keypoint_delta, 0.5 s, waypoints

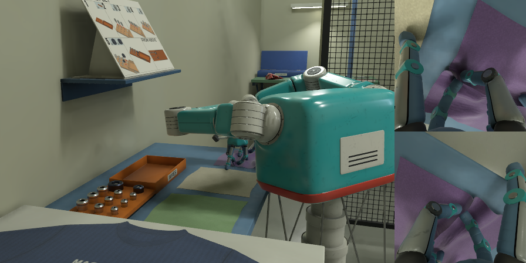R 221 478 1737, 0 100 1, 81 1 -58, 0, tips 0 -6 120, 81 0 119, 0 7 120, -81 0 120. L 155 477 1561, 1 100 0, -82 0 58, 0, tips 0 10 120, 81 0 120, 0 -4 119, -76 0 122. Base. Camera 488, 0 22 98, 100 1 0

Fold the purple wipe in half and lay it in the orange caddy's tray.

R501499500501501499501501499t500507496i494500503m500487492r498500498 L501498500504501497497501502t500492496i503500497m500510494r501500500 B500500500
